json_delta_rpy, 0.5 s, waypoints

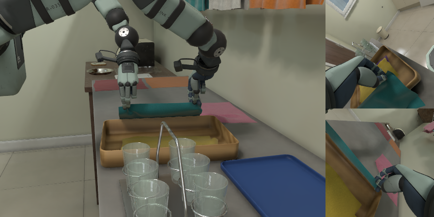R 589 -104 97, 0 -1 -100, 16 99 0, 0, tips 14 48 99, 20 54 104, 4 31 99, -8 36 47. L 392 -70 98, 0 0 -100, 17 99 0, 0, tips 13 -34 104, 15 -45 105, 5 -37 104, -8 -36 47. Base. Camera 245 -889 342, 29 91 -29, 95 -30 0

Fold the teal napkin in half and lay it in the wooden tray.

{"right": {"position": {"x": -5.7, "y": -36.3, "z": -21.4}, "rotation": {"roll": -0.1, "pitch": 0.0, "yaw": 0.0}, "grip": 0.01, "thumb": {"thumb_x": 2.0, "thumb_y": 14.3, "thumb_z": -9.1}, "index": {"index_x": -1.9, "index_y": -12.0, "index_z": -4.3}, "middle": {"middle_x": -0.7, "middle_y": -2.9, "middle_z": -1.9}, "ring": {"ring_x": 0.0, "ring_y": -0.8, "ring_z": 0.7}}, "left": {"position": {"x": -6.8, "y": -35.2, "z": -21.0}, "rotation": {"roll": -0.1, "pitch": 0.0, "yaw": 0.1}, "thumb": {"thumb_x": 3.5, "thumb_y": -26.4, "thumb_z": -14.7}, "index": {"index_x": 2.0, "index_y": 13.0, "index_z": -5.9}, "middle": {"middle_x": -1.5, "middle_y": 10.6, "middle_z": -8.3}, "ring": {"ring_x": 0.0, "ring_y": 0.2, "ring_z": 0.2}}, "base": {"forward": 0.0, "left": 0.1, "turn_left": 0.0}}
